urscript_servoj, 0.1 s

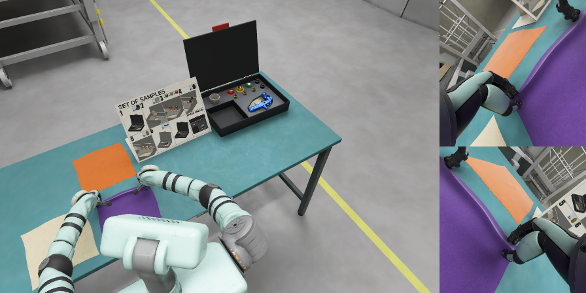R joints 56 20 -48 53 46 -60 56, 638 -114 12, 0 0 -100, 100 8 0, 19, tips 13 25 104, 18 55 104, 4 58 104. L joints 61 17 -52 43 52 -52 43, 652 92 11, 1 0 -100, -98 20 -1, 9, tips 14 -32 102, 18 -53 103, 4 -56 104. Torso joints 319. Base. Camera -223 5 1180, 57 -35 -75, -52 -85 0
servoj([0.9776, 0.3495, -0.8426, 0.9238, 0.7968, -1.0527, 0.9729]) # right
rq_move(196) # right
set_thumb([0.013, 0.025, 0.104]) # right
set_index([0.018, 0.055, 0.104]) # right
set_middle([0.004, 0.058, 0.104]) # right
servoj([1.0643, 0.2910, -0.9115, 0.7459, 0.9131, -0.9034, 0.7475]) # left
rq_move(225) # left
set_thumb([0.014, -0.032, 0.102]) # left
set_index([0.018, -0.053, 0.103]) # left
set_middle([0.004, -0.056, 0.104]) # left
set_torso([0.319])
set_base([0.000, 0.000, 0.0000])

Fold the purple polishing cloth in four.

servoj([0.9783, 0.3461, -0.8441, 0.9147, 0.7952, -1.0479, 0.9703]) # right
rq_move(219) # right
set_thumb([0.014, 0.031, 0.103]) # right
set_index([0.018, 0.052, 0.104]) # right
set_middle([0.004, 0.056, 0.105]) # right
servoj([1.0645, 0.2858, -0.9124, 0.7319, 0.9142, -0.8964, 0.7404]) # left
rq_move(204) # left
set_thumb([0.013, -0.025, 0.104]) # left
set_index([0.018, -0.055, 0.105]) # left
set_middle([0.004, -0.056, 0.105]) # left
set_base([0.000, 0.000, -0.0004])
